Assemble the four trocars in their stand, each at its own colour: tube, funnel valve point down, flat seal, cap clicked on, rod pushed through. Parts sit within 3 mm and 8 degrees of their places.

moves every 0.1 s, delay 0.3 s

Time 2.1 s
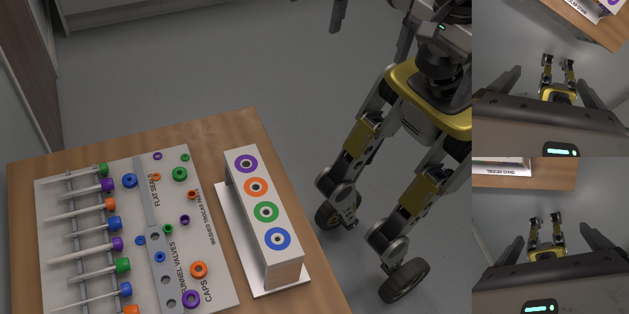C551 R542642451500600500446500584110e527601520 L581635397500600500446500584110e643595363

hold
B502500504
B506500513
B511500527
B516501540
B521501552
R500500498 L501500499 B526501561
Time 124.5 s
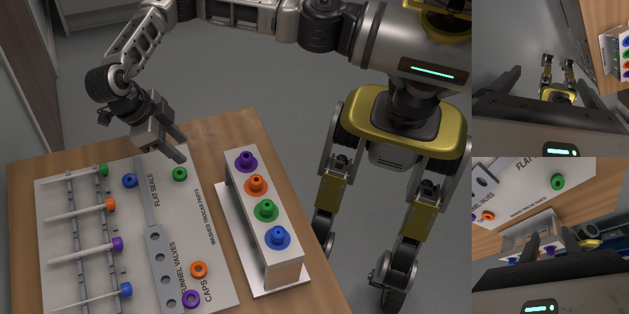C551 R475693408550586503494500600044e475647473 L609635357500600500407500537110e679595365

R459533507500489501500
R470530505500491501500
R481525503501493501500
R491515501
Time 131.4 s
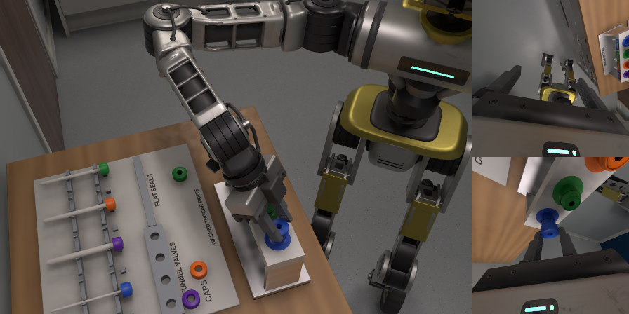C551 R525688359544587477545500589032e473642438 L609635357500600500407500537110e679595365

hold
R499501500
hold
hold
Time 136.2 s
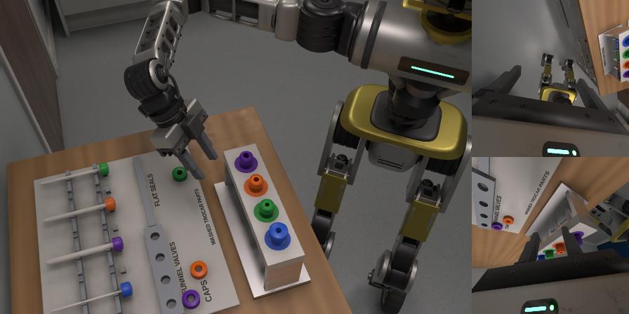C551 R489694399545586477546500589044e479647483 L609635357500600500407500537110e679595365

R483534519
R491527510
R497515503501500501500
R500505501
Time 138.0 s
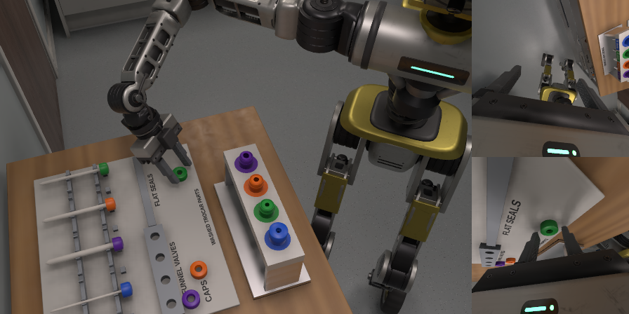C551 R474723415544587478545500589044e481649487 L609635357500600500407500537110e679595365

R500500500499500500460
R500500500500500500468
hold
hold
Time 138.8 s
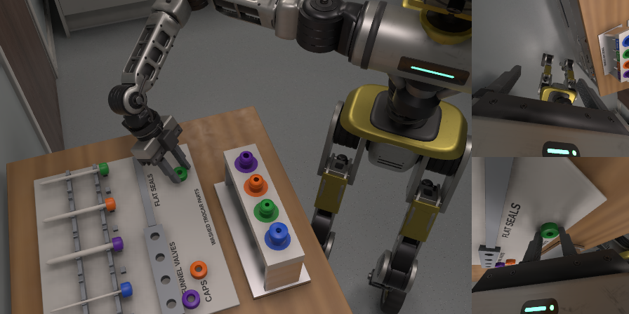C551 R474724415544587477545500589033e481649487 L609635357500600500407500537110e679595365

R520462480
R527461473
R530462470
R531464469
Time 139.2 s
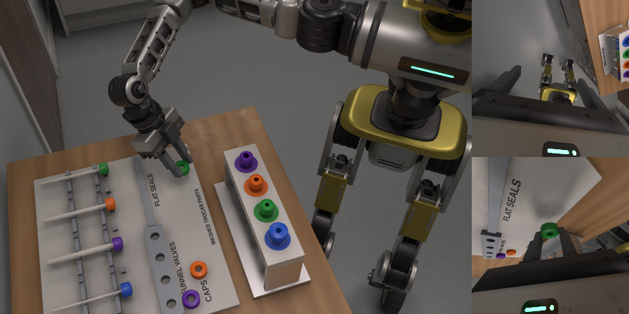C551 R476715413544587477546500589033e482648489 L609635357500600500407500537110e679595365

R531466468
R532469467
R533470467
R534472466
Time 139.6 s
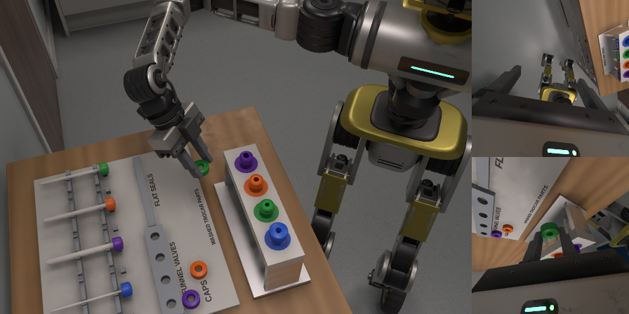C551 R488699401544587477545500589033e479648484 L609635357500600500407500537110e679595365

R533476466e491491463
R528487472e494491469
R520497480e497494478
R510502490
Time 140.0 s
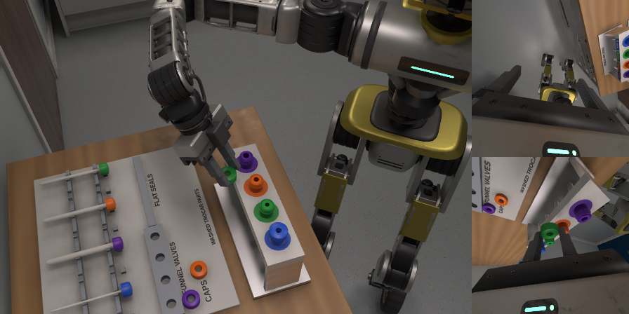C551 R504685385544587478545500589033e474646471 L609635357500600500407500537110e679595365

hold
hold
hold
hold
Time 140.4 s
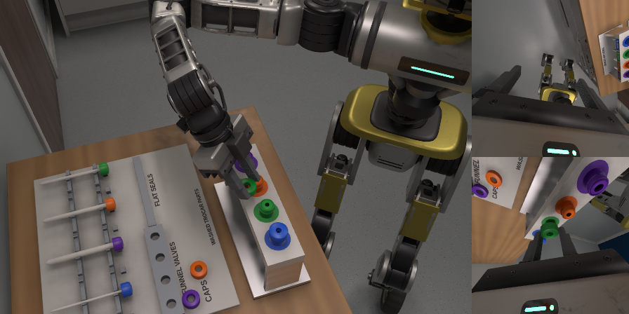C551 R511683378544587478545500589033e472643461 L609635357500600500407500537110e679595365

R500500500
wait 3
R508501496
R516502492
R520504490
R519506490
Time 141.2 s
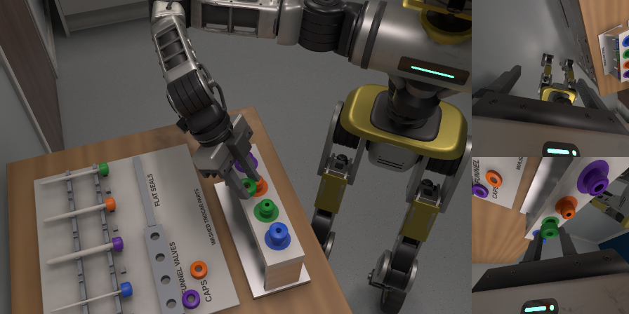C551 R511683378544587477545500589033e472643461 L609635357500600500407500537110e679595365

R513508493
R507508497
R503507499
R500506500
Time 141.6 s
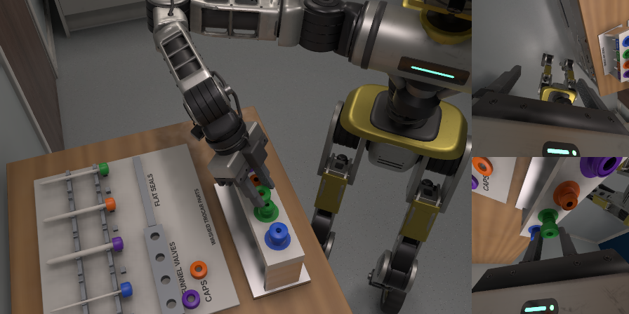C551 R519684374544587478545500589033e472643455 L609635357500600500407500537110e679595365

R500505500
R500504500
R500504500
R500503500
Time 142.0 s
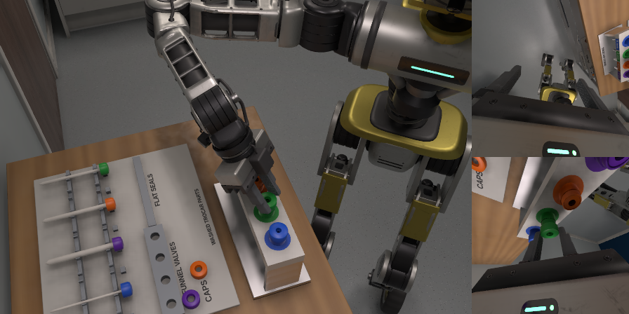C551 R520688373544587477545500589033e472643454 L609635357500600500407500537110e679595365

R500502500
hold
hold
hold
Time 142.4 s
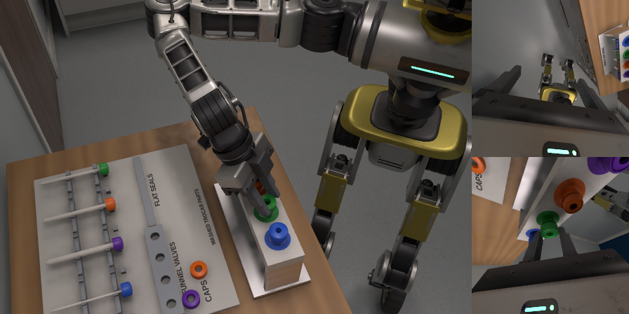C551 R520689373544587477545500589033e472644454 L609635357500600500407500537110e679595365

R500503500
R500506500
R500508500
R500510500
R500512500
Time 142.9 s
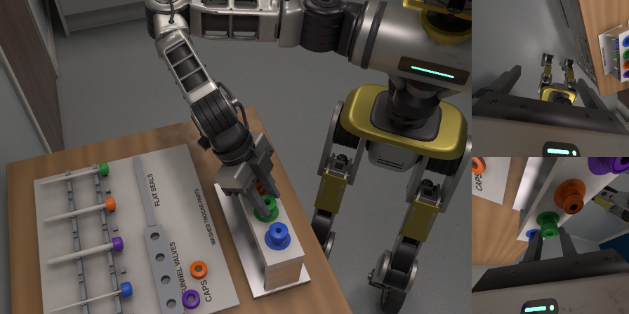C551 R520690373544587477545500589033e472644454 L609635357500600500407500537110e679595365

R499514500
hold
hold
R500508500
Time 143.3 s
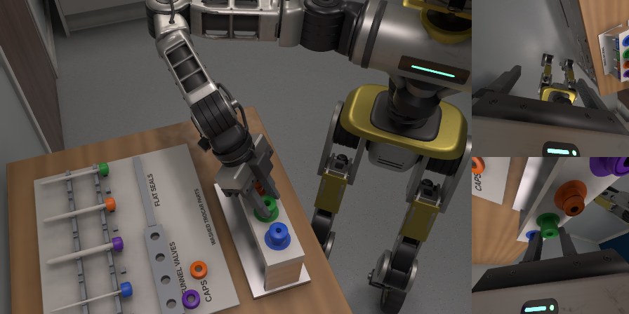C551 R521690373545586476545501589033e472644454 L609635357500600500407500537110e679595365

R500503500
R500499500
R500495500
R500493500
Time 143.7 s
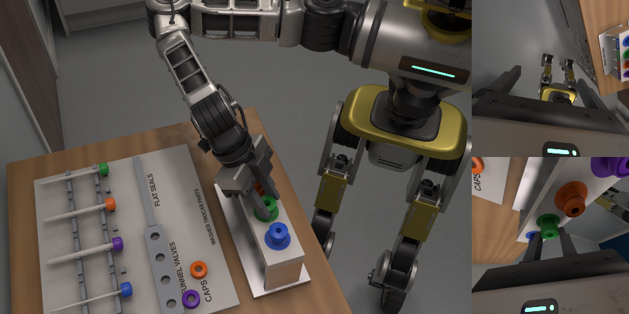C551 R521691373545586476545501589033e472645454 L609635357500600500407500537110e679595365

R500494500
hold
hold
hold
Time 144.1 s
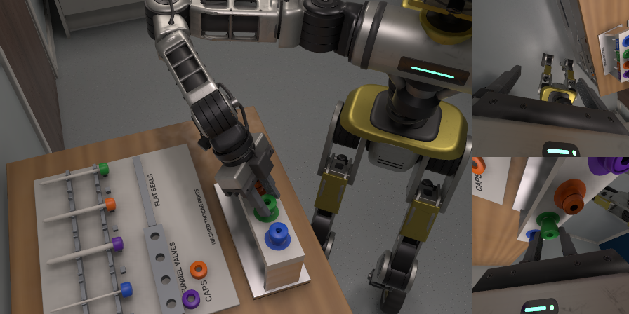C551 R520689373544587477545500589033e472644454 L609635357500600500407500537110e679595365

R500503500
R500506500
R500506500
R500504500500500500511
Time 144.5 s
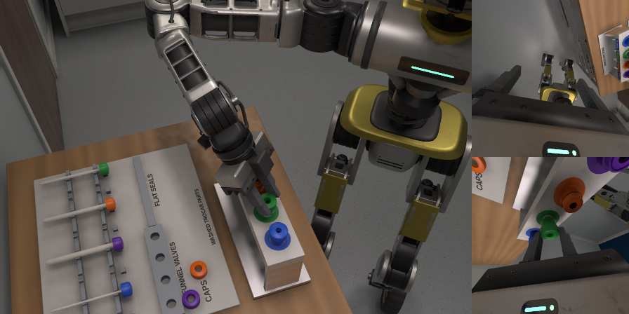C551 R520689373544587477545500589033e472644454 L609635357500600500407500537110e679595365

hold
hold
hold
hold
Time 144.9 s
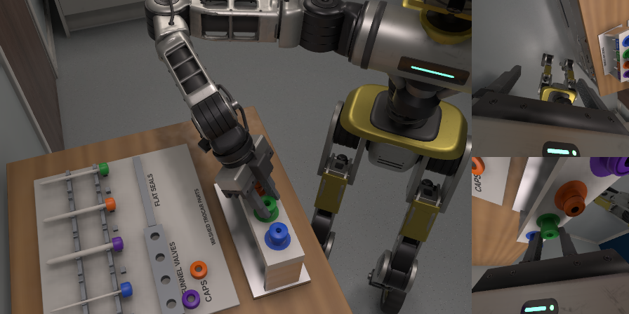C551 R521691373544587477545500589044e472645454 L609635357500600500407500537110e679595365

hold
R500492501500499500500
R498482500500498500500e501492498
R490475495500494500500
R480476490500490500500
R471495485500488499500
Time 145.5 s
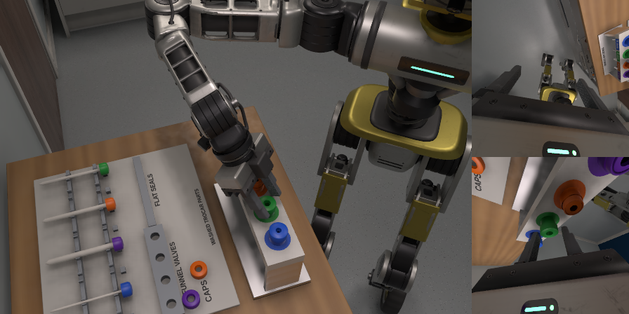C551 R520689373545587478545500590044e472644454 L609635357500600500407500537110e679595365

R466515483500487500500
R466530483500487500500
R468534484500487500500
R470537486500488500500
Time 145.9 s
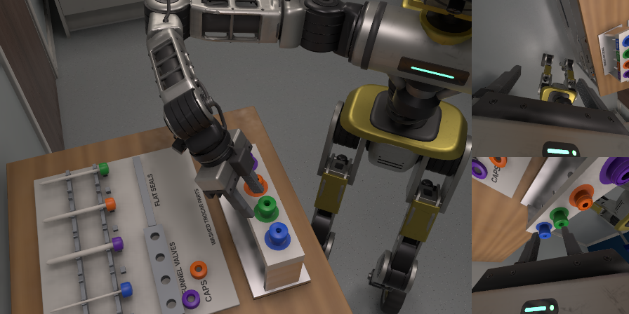C551 R511683369548586484531500595044e472642449 L609635357500600500407500537110e679595365

R471538486500488501500
R473539487500487501500
R477539489500488501500
R483533492500490501500
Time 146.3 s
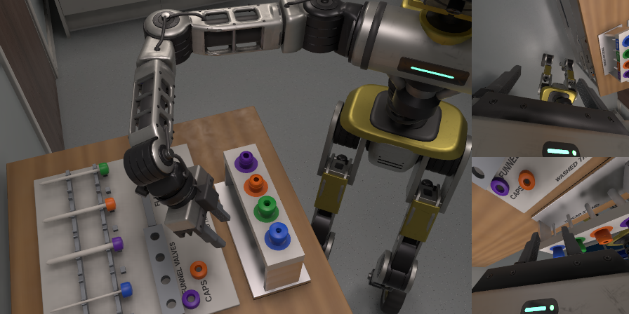C551 R497698362550586494513500599044e473646439 L609635357500600500407500537110e679595365

R489525495499493501500
R495513498
hold
R500500500500500500500
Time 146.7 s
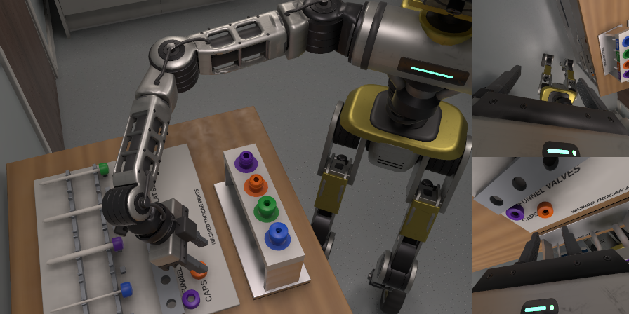C551 R489712358550586502496499600044e476652427 L609635357500600500407500537110e679595365

hold
hold
hold
hold
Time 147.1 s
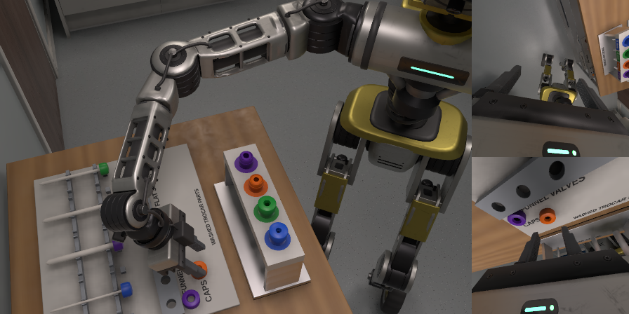C551 R488715358550586503495500600044e477653425 L609635357500600500407500537110e679595365

R500508500
R499515500e502502497
R500519500
R500517499
R500513500
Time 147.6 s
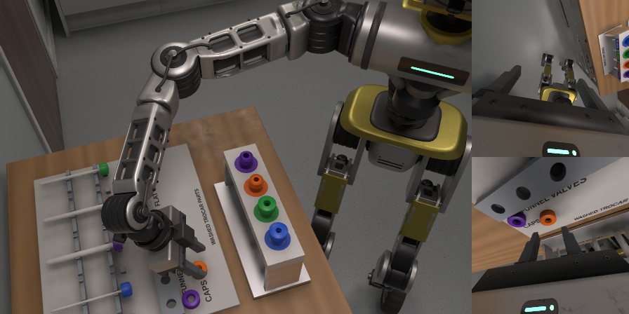C551 R488716357550586503495500600044e477654425 L609635357500600500407500537110e679595365

R500508500
hold
R500501500
R500500500500500501460
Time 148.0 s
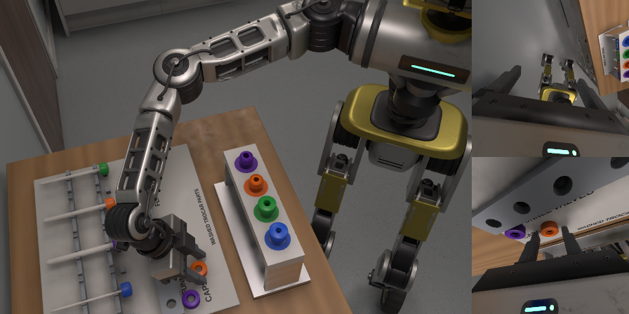C551 R488723357550586503494500600044e478656423 L609635357500600500407500537110e679594365

R500500500500500501460
R500500500500500500468
hold
hold
